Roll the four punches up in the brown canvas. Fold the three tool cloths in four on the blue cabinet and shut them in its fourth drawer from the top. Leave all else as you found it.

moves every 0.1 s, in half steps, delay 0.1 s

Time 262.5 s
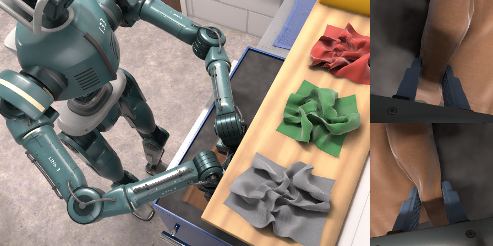C559 R500754331519597489584478451030e417701314 L514755357520597489416523549029e494703437

hold
R500500500500500500503 L500500500500500500504
R500500500500500500508 L500500500500500500509
R497496499499500498500 L500498500499500498500
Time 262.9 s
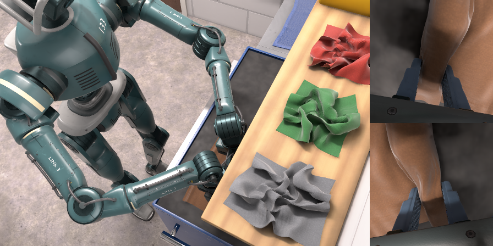C559 R500754331519597489584478451037e417701314 L514755357520597489416523549036e494703437

R497490499497500495500 L500492500497500495500
R497482499494500490500 L500484500494500490500
R496474500492500486500 L498476501492500486497
R494472497490500487500 L498474501492500486496
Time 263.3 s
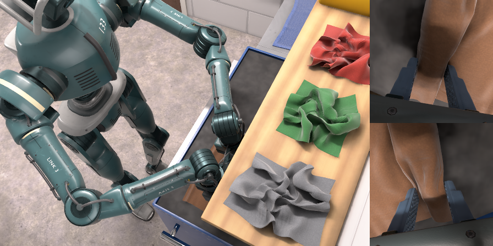C559 R500751331525596486583471452038e414700312 L514752357525596486417529548037e495703440

R492474493490500487500 L499476498493500488500
R489476488493500488500 L499478494493500488500
R485476486495500487496 L499480491493500488496
R483478487494500490500 L498486492494500490500
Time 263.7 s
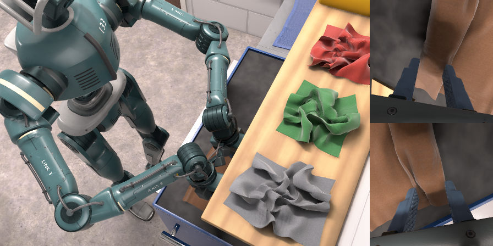C559 R497745329534592480580460454038e408699308 L513747356534592480420540546030e496702442

R483482487496500493493 L498490492495500491493
R483482487498500497500 L499494491497500495500
R480482486499500498496 L500496488498500497492
R480484486499500498500 L499496487498500497500
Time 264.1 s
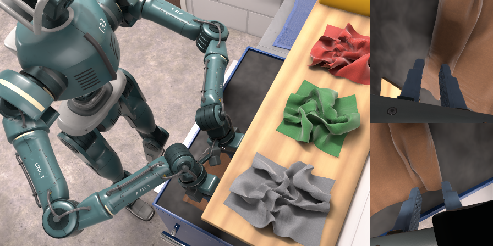C559 R493741326539589478577455455026e403698305 L513745354539589477423545544019e496702441

R479486484499500498497 L499496487497500495494
R478486483 L501496486
R480488482499500498500 L500498484498500497500
R484492484 L501498486
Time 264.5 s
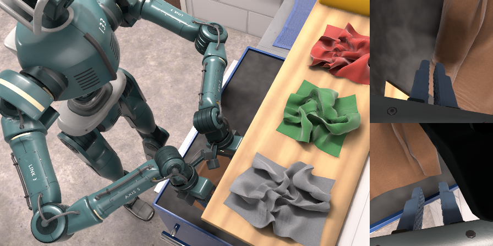C559 R489738322540589477577454456023e398696302 L513744351542587476424548543008e495701439

R488496491 L501500490499500498500
R493498495
R497498499500500500497 L499500498499500498503
L500500500500500500503
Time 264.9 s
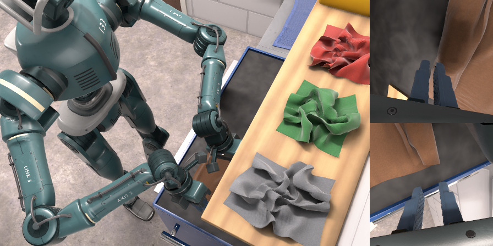C559 R486737320541588477577453456020e396696301 L513744349544586475425550543011e494701437

L500500500500500500496
L500500500
hold
hold
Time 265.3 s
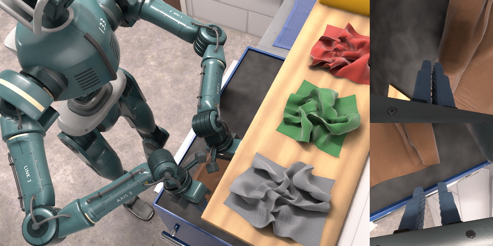C559 R486737320541588477577453456020e396696301 L513744349544586475425550543004e494701438

hold
hold
hold
hold
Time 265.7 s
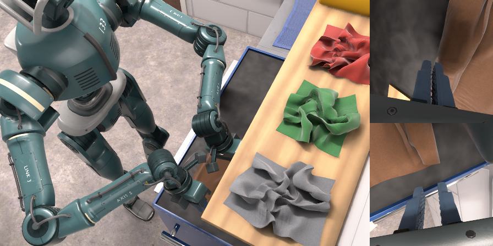C559 R486737320541588477577453456020e396696301 L513744349544586475425550543004e494701438

hold
hold
hold
hold
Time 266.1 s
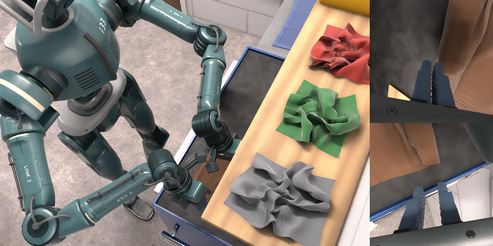C559 R486737320541588477577453456020e396696301 L513744349544586475425550543004e494701438

hold
hold
hold
hold
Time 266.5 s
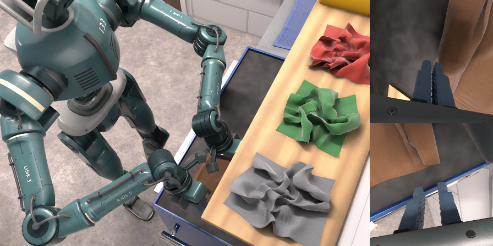C559 R486737320541588477577453456020e396696301 L513744349544586475425550543004e494701438

hold
hold
hold
L500502500
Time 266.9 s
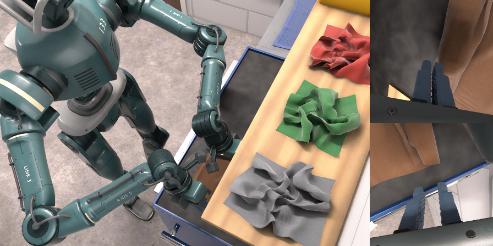C559 R486737320541588477577453456020e396696301 L513744349544586475425550543004e494701438

L500506500
L500508500
L500508500
L500508500
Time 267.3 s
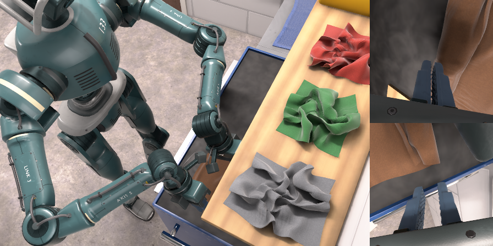C559 R486737320541588477577453456020e396696301 L513745349544586475425550543004e494702438

L499508498
L499510498
L500510500
L500508500500502500500
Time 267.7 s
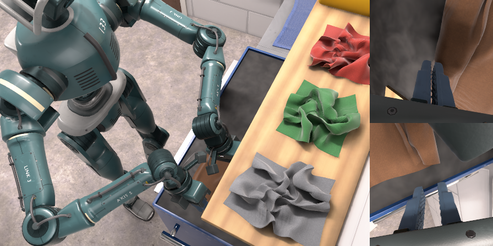C559 R486737320541588477577453456020e396696301 L513747349544587475425550543004e494703437

L500508500
L500508500
L500508500
L500508500
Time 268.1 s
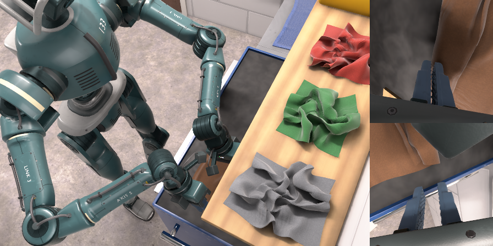C559 R486737320541588477577453456020e396696301 L513749349543586475425550544004e493704438

L500508500
L499508498
L500500500
hold
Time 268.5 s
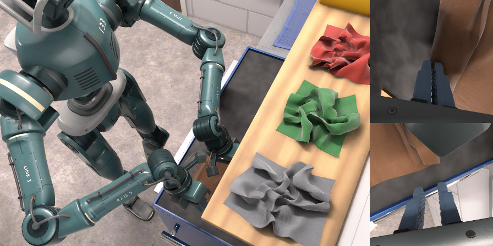C559 R486737320541588477577453456020e396696301 L513750349543586475425550544004e493704438

hold
hold
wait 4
L500502500
L500504500
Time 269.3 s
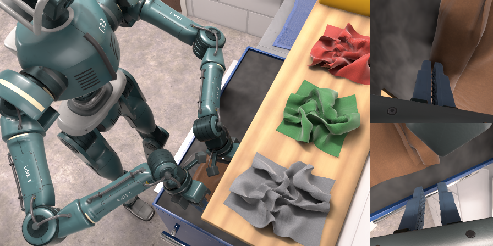C559 R486737320541588477577453456020e396696301 L513750349543586475425550544004e493704438

L500506500
L500506500
L500506500
L497506502
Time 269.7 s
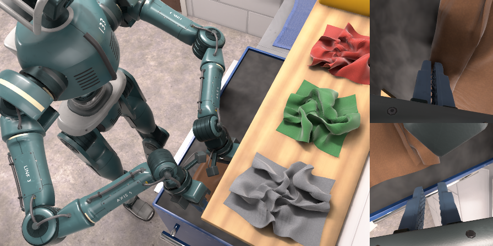C559 R486737320541588477577453456020e396696301 L513750349543586474425550543004e493705438

L495504503501498502500
L495504503
L495502503500500500500
L493502504
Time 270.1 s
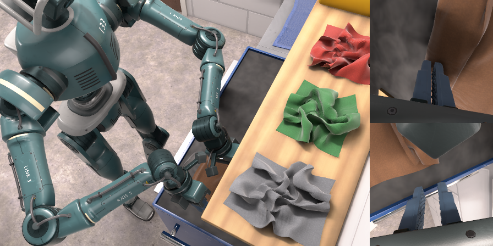C559 R486737320541588477577453456020e396696301 L512751349543587475425550543004e493705438

L495504503
L495504503
L493504504499500498500
L493504504
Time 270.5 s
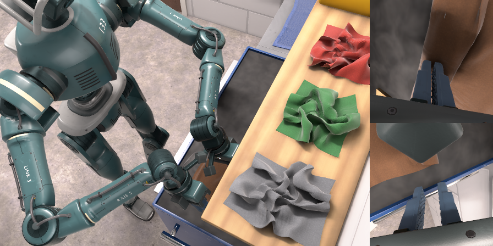C559 R486737320541588477577453456020e396696301 L511752350543587475425550543004e493706439

L496504505
L495504503
L495504503
L493504504
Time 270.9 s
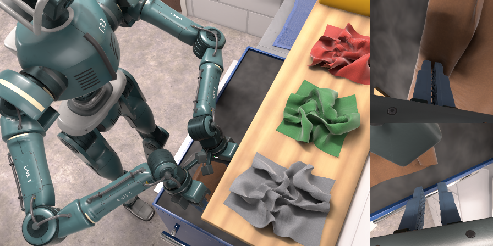C559 R486737320541588477577453456020e396696301 L509752351544586474425551543004e493706440

L493504504
L493506504500500500500
L493506504
L493506504
